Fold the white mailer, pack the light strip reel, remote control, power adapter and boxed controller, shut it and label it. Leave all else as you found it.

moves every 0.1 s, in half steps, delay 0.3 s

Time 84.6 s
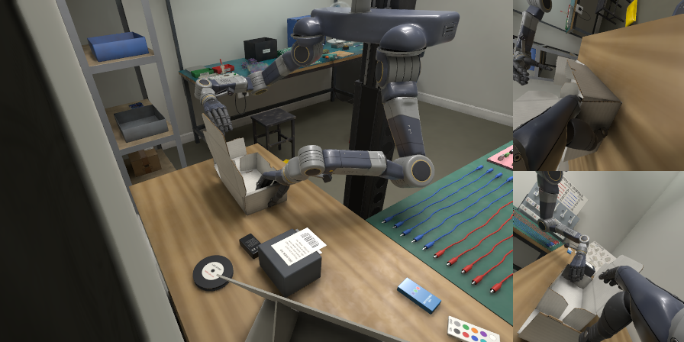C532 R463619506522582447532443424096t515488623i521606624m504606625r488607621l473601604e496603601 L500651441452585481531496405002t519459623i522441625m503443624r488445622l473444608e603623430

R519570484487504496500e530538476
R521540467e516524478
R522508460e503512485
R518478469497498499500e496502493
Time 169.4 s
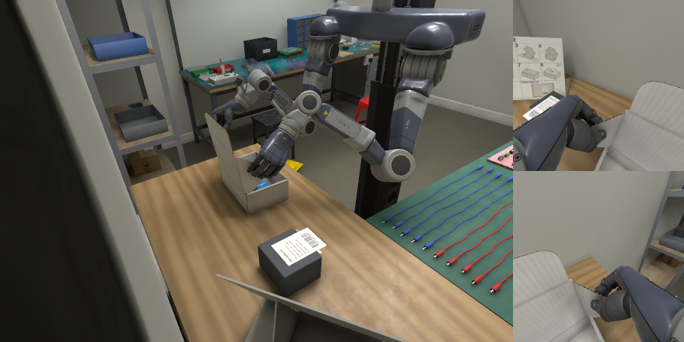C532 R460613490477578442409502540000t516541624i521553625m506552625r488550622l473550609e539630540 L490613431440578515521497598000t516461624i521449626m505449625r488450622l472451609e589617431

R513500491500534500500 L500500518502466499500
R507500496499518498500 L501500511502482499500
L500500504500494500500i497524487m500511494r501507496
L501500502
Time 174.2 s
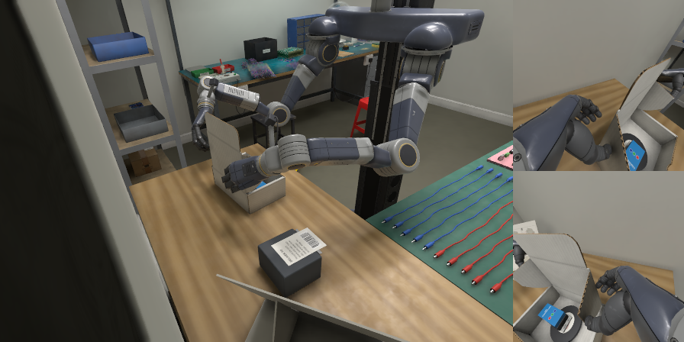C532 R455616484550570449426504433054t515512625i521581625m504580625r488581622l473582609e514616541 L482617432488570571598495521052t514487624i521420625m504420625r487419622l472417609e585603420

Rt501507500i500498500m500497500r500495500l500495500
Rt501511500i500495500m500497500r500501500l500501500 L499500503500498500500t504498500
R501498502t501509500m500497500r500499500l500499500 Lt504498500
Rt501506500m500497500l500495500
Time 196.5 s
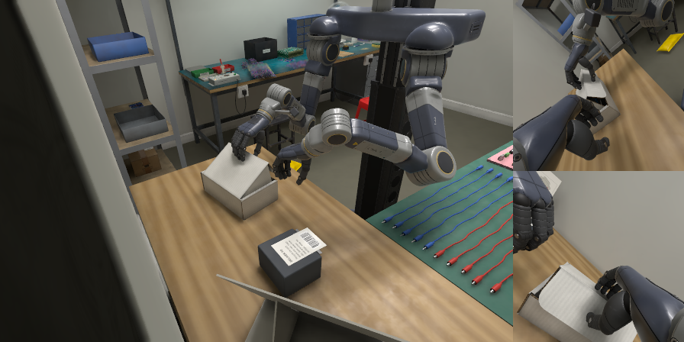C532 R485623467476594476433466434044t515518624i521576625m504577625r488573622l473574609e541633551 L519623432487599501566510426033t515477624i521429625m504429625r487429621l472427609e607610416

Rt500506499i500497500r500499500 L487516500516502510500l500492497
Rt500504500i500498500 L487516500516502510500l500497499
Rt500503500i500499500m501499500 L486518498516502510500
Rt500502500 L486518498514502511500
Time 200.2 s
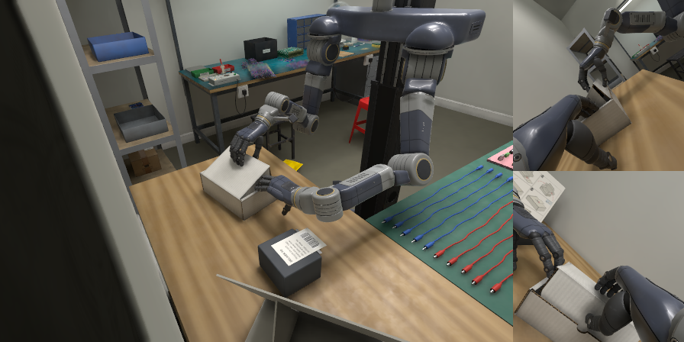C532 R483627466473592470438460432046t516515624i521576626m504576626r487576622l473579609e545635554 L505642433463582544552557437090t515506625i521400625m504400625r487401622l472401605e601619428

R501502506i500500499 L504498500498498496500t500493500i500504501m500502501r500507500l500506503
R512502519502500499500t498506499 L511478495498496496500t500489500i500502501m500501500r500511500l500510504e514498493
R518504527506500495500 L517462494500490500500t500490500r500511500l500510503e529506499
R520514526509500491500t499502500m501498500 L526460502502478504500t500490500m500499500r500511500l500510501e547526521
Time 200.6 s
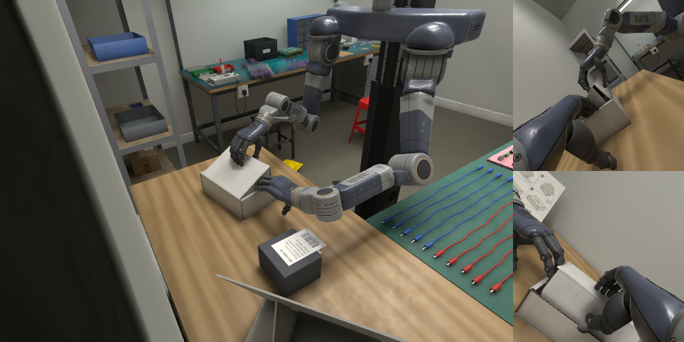C532 R483627466473592470438460432045t516516625i521577626m504576625r487576622l473579609e545635555 L505642433463582544553557437089t515505625i521401625m504401625r487401622l472401605e601619428

R514522520511500490500t501497500i499498500 L532466510502470504500t500490500i500499500r500511500l500513500
R511530512512500489500m501497500 L534470514503468505500t500490500r500512500l500512500
R506532508511500490500t501497500i500499500 L531474513503468505500t500491500i500499500r500512500l500512500
R505530504506500495500m500496500 L529474512503468505500t500491500i500499500r500507500l500505500
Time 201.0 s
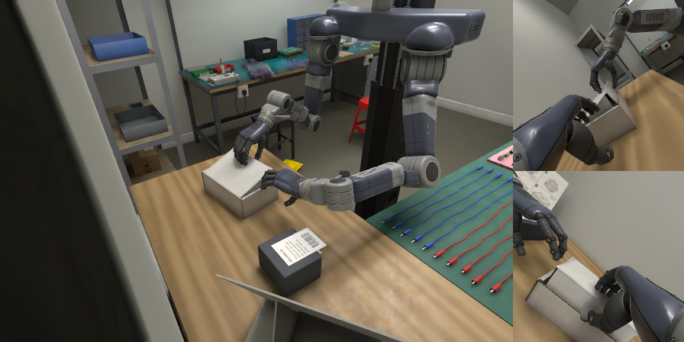C532 R487630470477594475436466431042t514521624i521577625m504578625r487576622l473579609e547636556 L509635432458582539560558444075t515492625i521402626m504401625r487416622l473416609e608622429

R502522504 L530472514504468507500t500492500r500506500l500504500
R501510502 L530472514505468506500t500500499i500501500m500501500r500492501l500494501
L523478511504474503500t501488497i500510501m500506500r500478500l500478498
L512490505501488502500t500497500i500505500r500504499l500499500
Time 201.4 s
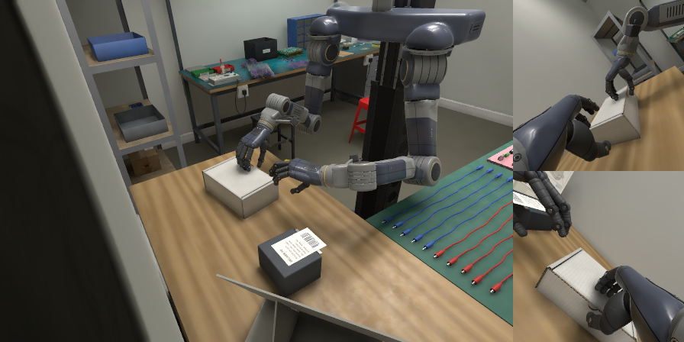C532 R488636472483597481435474429043t515518624i521576625m504576626r487576622l473579609e548636556 L515629434446579529569562462064t515480625i521401626m504401626r487429622l472428609e618631444

L504498503t500499500i500509499m500511499r500509499l500509499
L500500500500500500500t499501501i500507499m500511500l500512500
Rm499498500 Li500510499m500512500r500506499l500504500
Lt500499500i500512500m500512500l500503500
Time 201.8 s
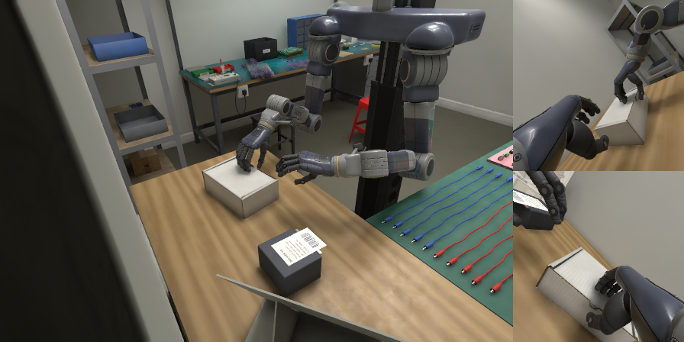C532 R488636472482596480435473429043t515518624i521576625m504576625r487576622l473579609e548636557 L519625436440577522572564474051t516473624i521408626m504406626r487423622l472420610e621635458

Li500512500m500512500r500503500
Rm500499500 Li500512500m500512500
Lt500493499i500503500m500501500r500496500l500497500
Lt502475492i500511498m500504498r500498500l500498500
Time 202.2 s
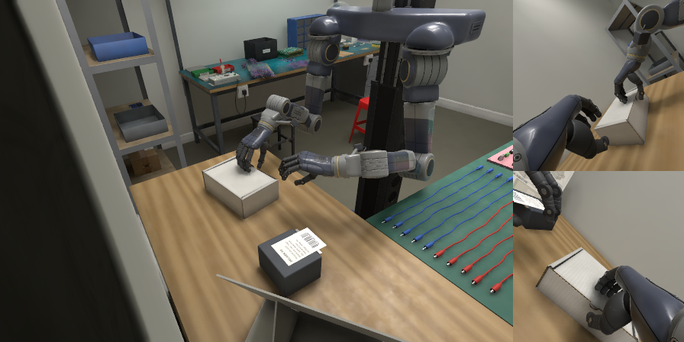C532 R488636472482596480435473429043t515518624i521576625m504576625r487576622l473579609e548636557 L519625436440577522572564474037t515474624i521421625m504422625r487432621l472429609e621635458

Lt500501500i500502500m500501500r500501500l500501500
R502492504 Lt501493498i500508499m500507499
R503468510 Lt499515504i500499501m499503501
R505444518500498500500m500501500
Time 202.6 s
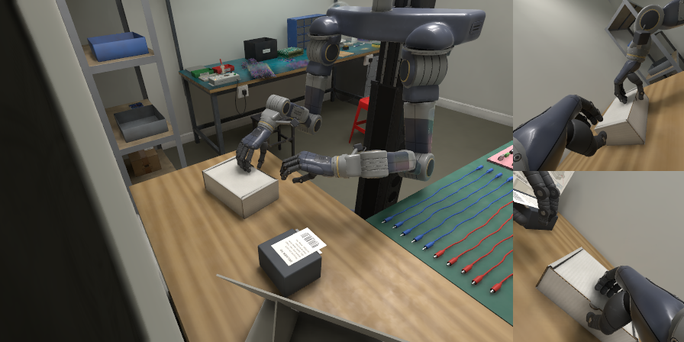C532 R488636472482596480435473429043t515518624i521576625m504576625r487576622l473579609e548636557 L519625436440577522572564474013t516459621i521433624m504429624r487430622l472428609e621635458

R506440533502494499500 Lm500499501
R506452551505488497500
R506470569507478496500
R503486581510472497500
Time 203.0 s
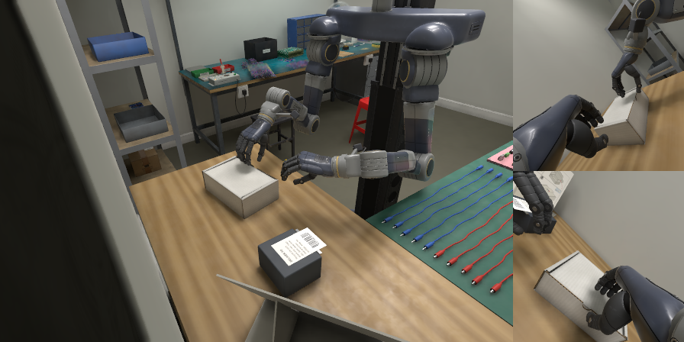C532 R489629475483597481436474428043t515518624i521576625m504575625r487576622l473579609e546635555 L519625436440577522572564474023t515472624i521433625m504433625r487432622l472430609e621635458

R503492586510470497500
R506494573507476496500
R505496540505486497500
hold
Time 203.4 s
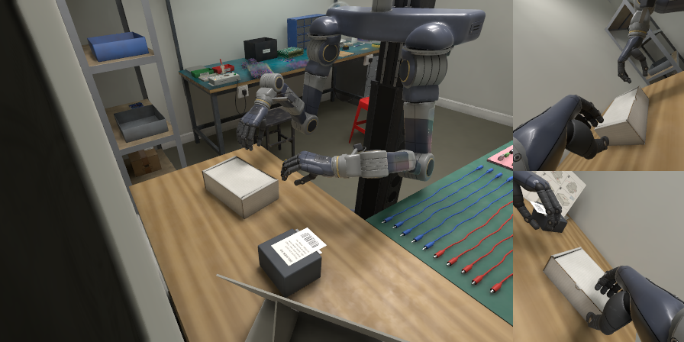C532 R490623490487598484449480417044t515518624i521576625m504576625r487576622l473579609e544635557 L519625436440577522572564474026t515474624i521433625m504433626r487432622l472430609e621635458

hold
hold
hold
hold
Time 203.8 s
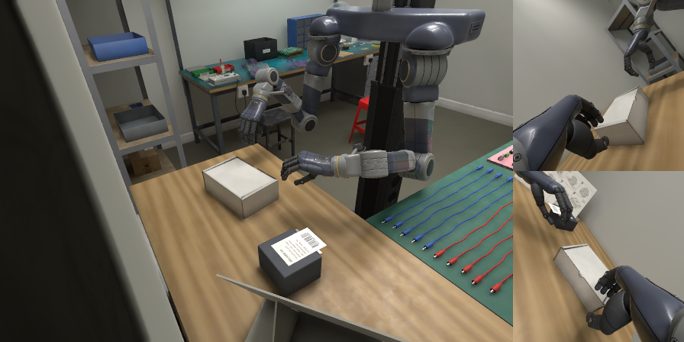C532 R490622498490599486456483412044t515518624i521576625m504576625r487576622l473579609e544635558 L519625436440577522572564474026t515474624i521433625m504433626r487432622l472430609e621635458

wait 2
B500502503
B501507516
B502514534
B502519546
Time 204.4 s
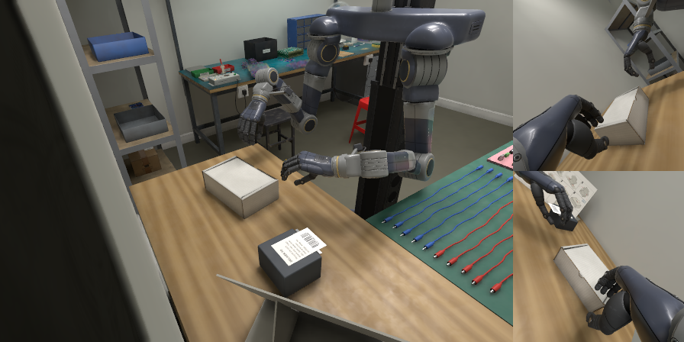C532 R490622497490599486456483412044t515518624i521576625m504576625r487576622l473579609e543635558 L519625436440577522572564474026t515474624i521433625m504433626r487432622l472430609e621635458

L506500495 B502520549
B502517541
B501510524
hold
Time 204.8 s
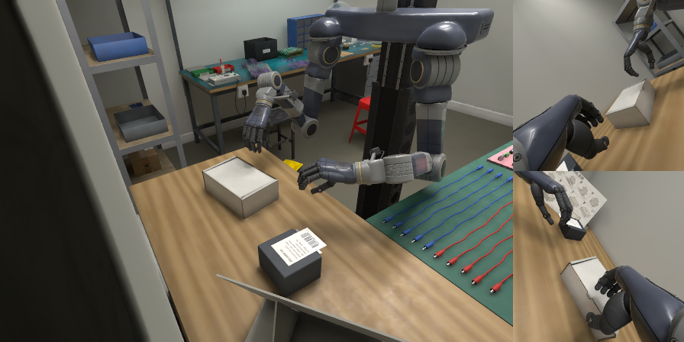C532 R497623479492599485466483408044t515518624i521576625m504576625r487576622l473579609e543635548 L532625421438577515575564482026t515474624i521433625m504433626r487432622l472430609e630635454

hold
hold
hold
hold
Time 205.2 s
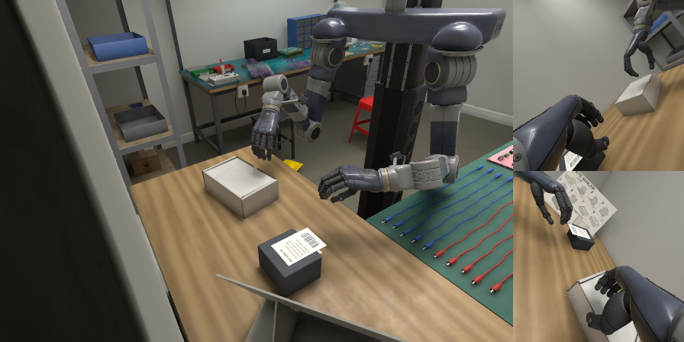C532 R503622469493599485472483406044t515518624i521576625m504576625r487576622l473579609e544635538 L541625413437577511576564487026t515474624i521433625m504433626r487432622l472430609e638636452

hold
hold
hold
hold
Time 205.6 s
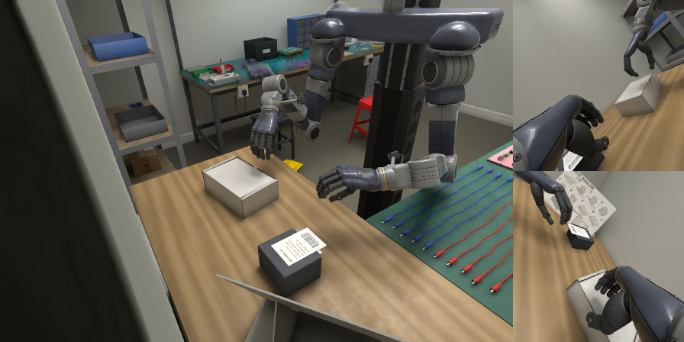C532 R502622469493599485472483406044t515518624i521576625m504576625r487576622l473579609e544635538 L541625413437577511576564487026t515474624i521433625m504433626r487432622l472430609e638635453

Le514496488
Le528492477
Le536488470
Le541484466
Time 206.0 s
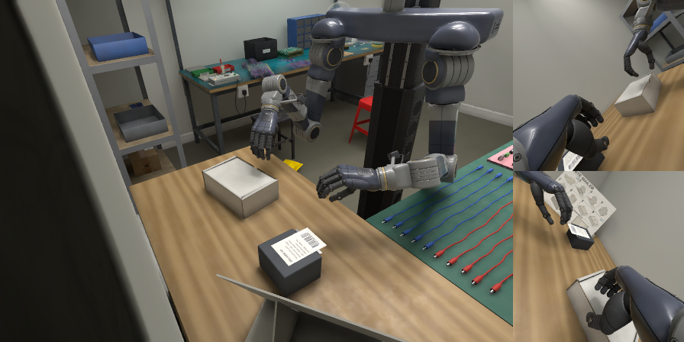C532 R502622469493599485472483406044t515518624i521576625m504576625r487576622l473579609e544635538 L541625413437577512576564487026t515474624i521433625m504433626r487432622l472430609e638635452

L501498502e544480459
Le549474455
Le551466449
Le549460446
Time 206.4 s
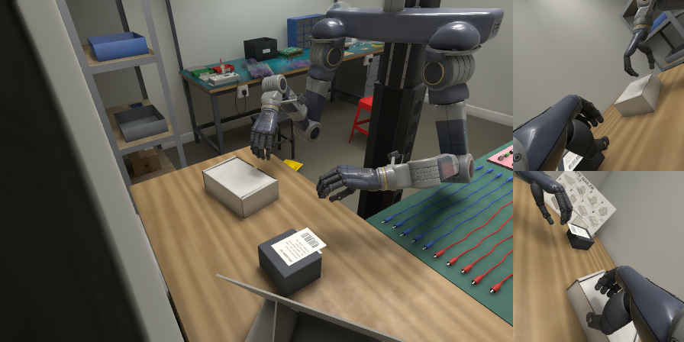C532 R502622469493599485472483406044t515518624i521576625m504576625r487576622l473579609e544635538 L541625413437577511576564487026t515474624i521433625m504433626r487432622l472430609e646633447

Le546454445
Le542448442
Le536444443
Le531440446
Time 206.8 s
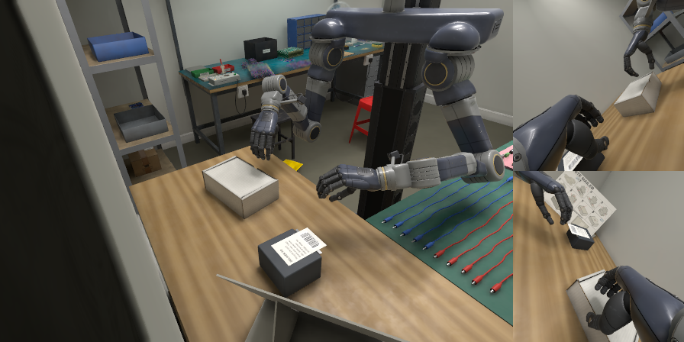C532 R502622469493599485472483406044t515518624i521576625m504576625r487576622l473579609e544635538 L541625413437577511576564487026t515474624i521433625m504433626r487432622l472430609e657626436

Le524440450
Le517442453
Le511444456
Le508448462
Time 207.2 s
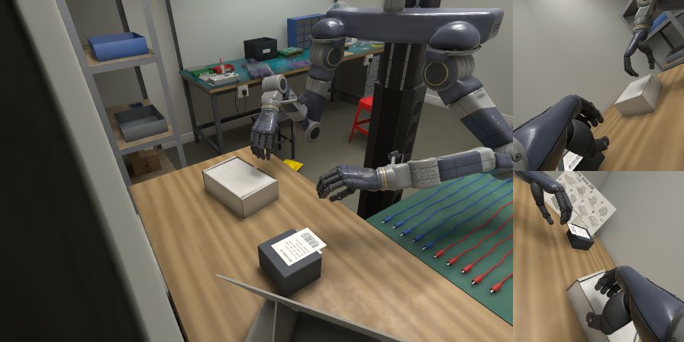C532 R502622469493599485472483406044t515518624i521576625m504576625r487576622l473579609e544635538 L541625413437577511576564487026t515474624i521433625m504433626r487432622l472430609e665613423

Le502456470
hold
Le499492494
hold
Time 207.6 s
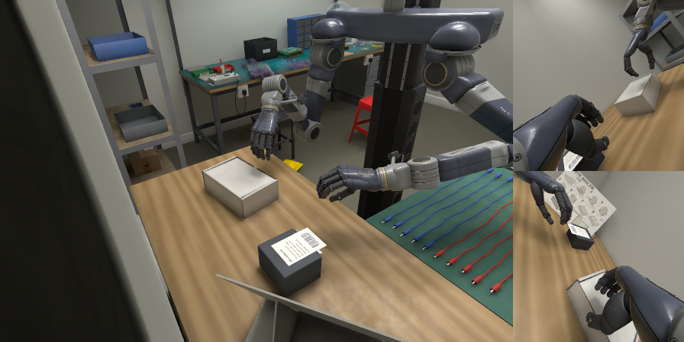C532 R502622469493599485472483406044t515518624i521576625m504576625r487576622l473579609e544635538 L541625413437577511576564487026t515474624i521433625m504433626r487432622l472430609e668601414

hold
L498508487499486507500
L495518473497472513500
L496520471498468514500
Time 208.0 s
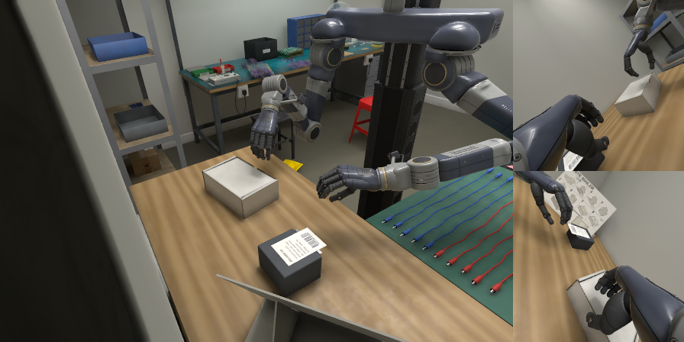C532 R502622469493599485472483406044t515518624i521576625m504576625r487576622l473579609e544635538 L541625413437577511576564487026t515474624i521433625m504433626r487432622l472430609e668597411

L493518470497466515500
L492520471497466515500
L492520471498468514500
L493520470497468513500
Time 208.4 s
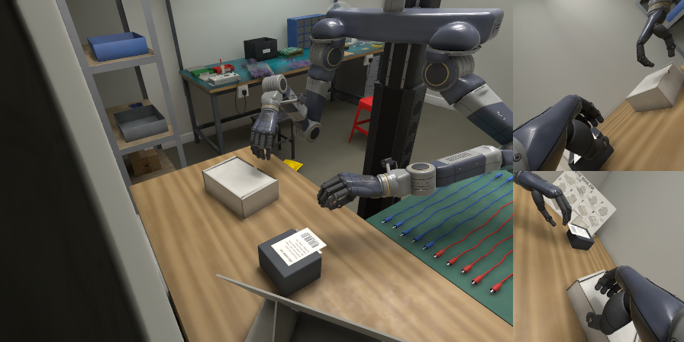C532 R502622469493599485472483406044t515518624i521576625m504576625r487576622l473579609e544635538 L539629407429571497571571501026t515474624i521433625m504433626r487432622l472430609e670606419

L493522470496466513500
L493522470497466515500e430572628
L493518472498470514500
L495508485499482507500
